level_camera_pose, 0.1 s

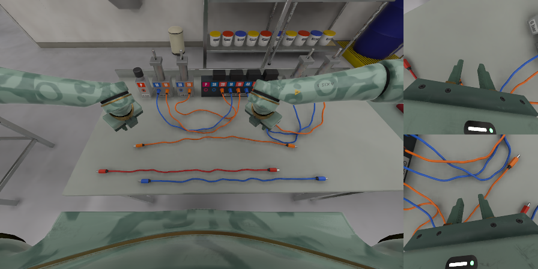R 232 433 321, 32 92 25, 61 0 -79, 34. L -289 434 319, -31 91 26, 64 0 77, 34. Base. Head 0 58. Camera 521, 0 85 53, 100 0 0
R558608330532592525561500421034 L428609330469591526564500577034 B500500500 E500500

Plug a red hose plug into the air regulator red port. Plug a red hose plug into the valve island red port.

R560610321536591519547500412034 L423610321465591520551501586034
